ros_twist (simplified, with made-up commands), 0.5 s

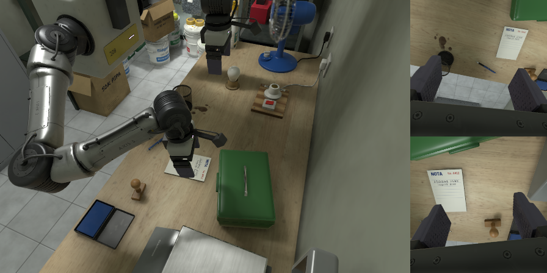R 510 -350 208, 17 5 -98, 24 -97 -1, 88. L 498 -80 351, 8 2 -100, 7 -100 -1, 94. Base. Camera 693 -707 750, -24 62 -75, 93 36 0

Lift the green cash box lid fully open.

right_twist: {linear: {x: 0.027, y: 0.029, z: -0.086}, angular: {x: 0.00, y: -0.03, z: 0.03}}
right_gripper: {position: 0.088}
left_twist: {linear: {x: -0.011, y: -0.097, z: -0.214}, angular: {x: 0.03, y: -0.22, z: 0.20}}
left_gripper: {position: 0.094}
cmd_vel: {linear: {x: 0.000, y: 0.000}, angular: {z: 0.000}}
